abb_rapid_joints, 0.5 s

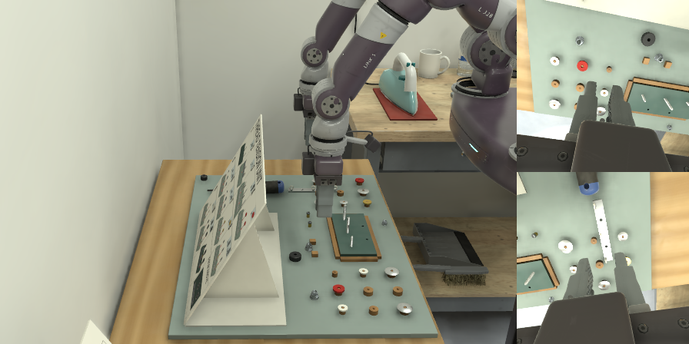R joints 5 29 29 91 0 30 -6, 460 -225 166, 0 0 -100, 1 -100 0, 28. L joints -2 35 14 99 -1 32 3, 468 176 188, 0 1 -100, 0 -100 -1, 17. Torso joints 811. Base. Camera 604 1219 781, -1 -90 -44, -100 1 0
T_ROB_R: MoveAbsJ [5.2,29.4,29.1,90.9,0.0,30.4,-5.6], vmax, fine, tool0;
T_ROB_R: g_MoveTo 28.0;
T_ROB_L: MoveAbsJ [-1.9,34.5,14.1,99.4,-0.6,31.6,2.6], vmax, fine, tool0;
T_ROB_L: g_MoveTo 16.6;
Set_torso [811.1];
Set_base [0.0,0.0,0.0];

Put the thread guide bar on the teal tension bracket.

T_ROB_R: MoveAbsJ [5.1,28.7,29.1,91.2,0.0,30.8,-5.5], vmax, fine, tool0;
T_ROB_L: MoveAbsJ [-1.9,34.1,13.8,99.5,-0.6,32.1,2.6], vmax, fine, tool0;
Set_torso [765.9];
Set_base [0.0,-0.1,0.0];
